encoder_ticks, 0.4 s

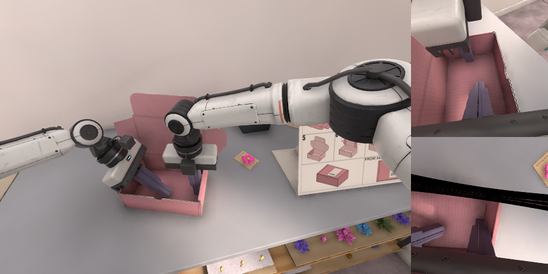R joints 97 0 -115 72 104 -74 77, 480 5 16, -1 -10 -100, -17 -98 10, 0. L joints 72 45 -86 88 112 -62 -68, 476 101 19, -9 -60 -80, -99 17 -2, 0. Torso joints 303. Base. Camera 152 -4 501, 76 -3 -65, -4 -100 0
3152,2047,734,2863,3235,1207,2929,0,2865,2558,1070,3049,3317,1346,1277,0,303,0,0,2048

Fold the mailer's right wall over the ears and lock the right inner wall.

3165,2063,743,2880,3238,1196,2930,0,2862,2554,1055,3043,3298,1342,1286,5,302,0,0,2048
